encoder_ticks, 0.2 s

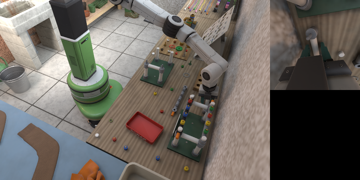R joints 0 73 92 27 -77 -64 58, 995 -204 25, 20 1 -98, -98 -5 -20, 39. Torso joints 504. Base. Camera 895 -963 837, -29 61 -74, 90 43 1
2045,2878,3089,2351,1169,1320,2702,39,504,0,0,2048

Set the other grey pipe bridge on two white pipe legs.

2050,2875,3087,2341,1170,1325,2709,39,504,0,0,2048
